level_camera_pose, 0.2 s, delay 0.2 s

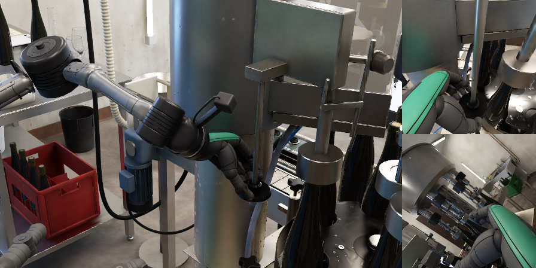R -99 288 339, 52 -6 85, 85 -5 -52, 96, tips 15 -12 123, 21 106 124, 4 106 125, -13 107 122, -28 104 102. L 96 471 748, 57 80 -17, -29 0 -96, 53, tips 16 -13 124, 21 -81 126, 4 -82 125, -12 -78 122, -27 -79 109. Camera 1680, 1 45 89, 100 -1 0
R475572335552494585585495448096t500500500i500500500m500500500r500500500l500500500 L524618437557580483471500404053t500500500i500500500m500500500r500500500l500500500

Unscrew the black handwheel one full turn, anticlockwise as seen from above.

R476572335552494585585495448096 L525619437558581494489500401039t498497500i500499500m500503500
